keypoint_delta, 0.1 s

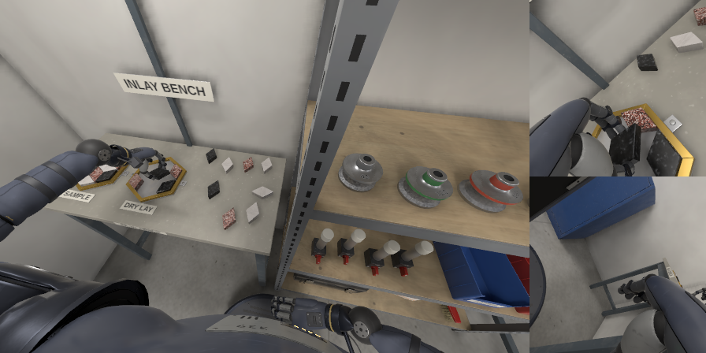R 87 733 48, -27 88 40, -96 -20 -19, 96, tips 15 -12 123, 21 106 124, 4 106 125, -13 107 122, -28 104 102. L -405 553 462, 1 100 1, -30 1 -95, 37, tips 15 -20 124, 24 -72 125, 7 -72 125, -10 -43 56, -22 -41 51. Base. Camera 1440, 0 79 62, 100 0 0

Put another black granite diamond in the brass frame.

Ri500500500r500500500 L479500516509499513487499488t502483496i499509498m500506498r500500500l501501501 B500500500
